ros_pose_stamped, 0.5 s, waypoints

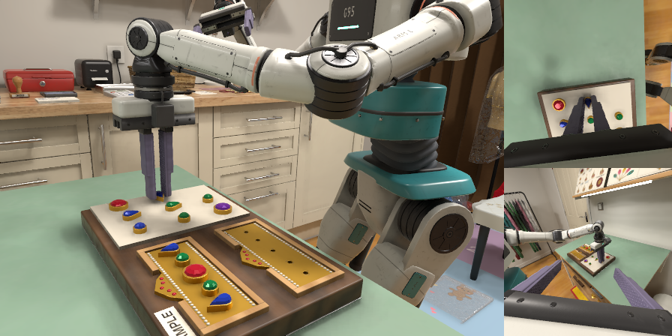R 412 -151 327, 22 90 -39, 89 -35 -30, 128. L 574 167 54, 0 0 -100, -93 -37 0, 17. Base. Camera 572 832 300, -24 -93 -29, -97 24 3
right_pose: {position: {x: 0.4118, y: -0.1513, z: 0.3271}, orientation: {x: -0.730, y: -0.400, z: -0.374, w: 0.408}}
right_gripper: {position: 0.1280}
left_pose: {position: {x: 0.5744, y: 0.1674, z: 0.0543}, orientation: {x: 0.827, y: -0.562, z: -0.001, w: 0.000}}
left_gripper: {position: 0.0169}
base: {forward: 0.0000, left: 0.0000, turn_left: 0.000}

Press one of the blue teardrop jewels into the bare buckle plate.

right_pose: {position: {x: 0.4117, y: -0.1513, z: 0.3272}, orientation: {x: -0.730, y: -0.400, z: -0.374, w: 0.408}}
left_pose: {position: {x: 0.5383, y: 0.2106, z: 0.0896}, orientation: {x: 0.683, y: -0.731, z: -0.001, w: 0.001}}
left_gripper: {position: 0.0004}
base: {forward: -0.0001, left: 0.0000, turn_left: 0.000}
